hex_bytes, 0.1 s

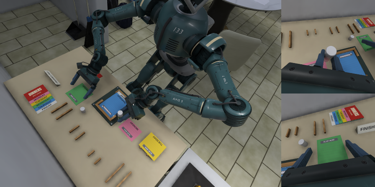R -239 756 481, -53 66 -54, -71 -1 70, 110. L -7 692 304, -67 68 -28, -34 6 94, 22. Base. Camera 797, 11 84 54, 99 -13 0

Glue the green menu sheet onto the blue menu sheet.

7D680D834800800800000800800800800800800FFF800800800
